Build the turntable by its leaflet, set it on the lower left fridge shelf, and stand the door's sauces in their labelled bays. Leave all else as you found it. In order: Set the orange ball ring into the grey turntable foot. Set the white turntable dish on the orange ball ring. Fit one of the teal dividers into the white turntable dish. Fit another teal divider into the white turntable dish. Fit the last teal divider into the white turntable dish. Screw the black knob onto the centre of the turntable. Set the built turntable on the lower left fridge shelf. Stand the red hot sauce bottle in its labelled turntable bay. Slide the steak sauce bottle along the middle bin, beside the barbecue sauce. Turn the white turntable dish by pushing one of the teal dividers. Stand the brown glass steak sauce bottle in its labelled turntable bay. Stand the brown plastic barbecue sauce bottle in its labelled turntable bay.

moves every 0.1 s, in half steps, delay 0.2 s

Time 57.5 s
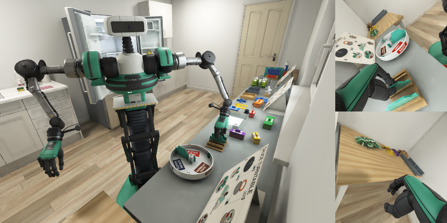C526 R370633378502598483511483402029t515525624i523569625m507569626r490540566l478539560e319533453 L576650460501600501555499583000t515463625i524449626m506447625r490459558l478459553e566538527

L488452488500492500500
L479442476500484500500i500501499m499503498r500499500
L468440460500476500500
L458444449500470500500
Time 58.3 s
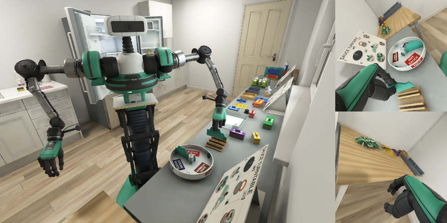C526 R370633379502598483511482402029t515525624i523569625m507569626r490540566l478539560e319533453 L567630450501600501534499594000t514463625i524449626m506446625r490458558l478459552e562529535

L463490457499474502500e510506480
L460494458500472500500e511516478
L455494450500468500500
L452496444500466500500
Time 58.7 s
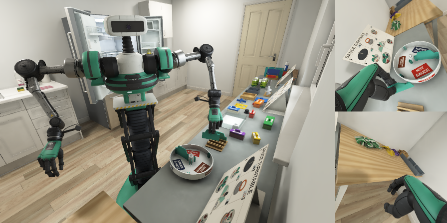C526 R370633378502598483511483402029t515525624i523569625m507569626r490540566l478539560e319533453 L558627439500600501513499599000t514463625i524449626m506446625r490458558l478459552e564527531

L452496439498464499500
L456504441498466499500
L463514452498472499500
L473522468498480499500
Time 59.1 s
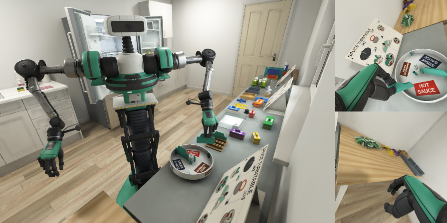C526 R370633379502598483511483402029t515525624i523569625m507569626r490540566l478539560e319533453 L547626428500600501489499599000t514463625i524449626m506446625r490458558l478459552e567535523

L487526483500488500500
L494524494
L498514499
L500506500t503491497i499500499m500504498
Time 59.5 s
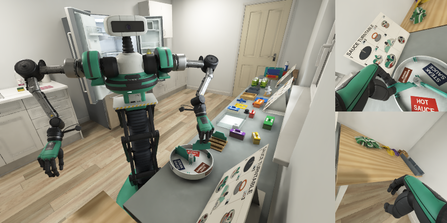C526 R370633378502598483511483402029t515525624i523569625m507569626r490540566l478539560e319533453 L541630420500600501474500597000t514463625i524449626m506446625r490458558l478459552e569543514

hold
hold
hold
L502502501499494497500
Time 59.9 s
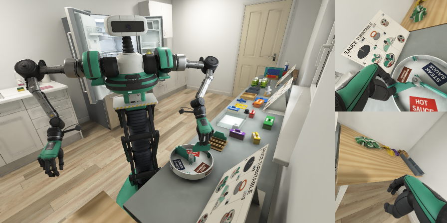C526 R370633379502598483511483402029t515525624i523569625m507569626r490540566l478539560e319533453 L541632420500600501474499596000t514463625i523449626m506446625r490458558l478459552e569545513

L503504499498488496500
L502506497497486498500
L502506497497484498500
L502506497498484496500
